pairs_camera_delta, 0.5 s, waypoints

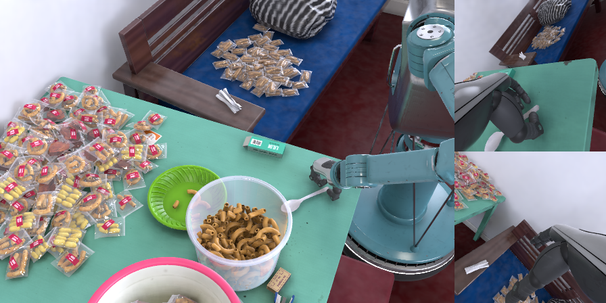R 91 -454 1465, -1 66 75, -93 -29 25, 96, tips 15 -12 123, 21 106 124, 4 106 125. L 245 97 1357, -1 66 76, 52 65 -56, 11, tips 17 -29 106, 17 -66 108, 7 -43 74. Camera 1085, 1 -66 -75

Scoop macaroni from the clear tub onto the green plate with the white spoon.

R: position x=+0 y=+0 z=+0 | L: position x=+0 y=+6 z=+7 rotation rx=-0.1 ry=-0.1 rz=+0.0 grip=-4 thumb thumb_x=+0 thumb_y=-4 thumb_z=+0 index index_x=+0 index_y=+5 index_z=+0 middle middle_x=+0 middle_y=+0 middle_z=+0
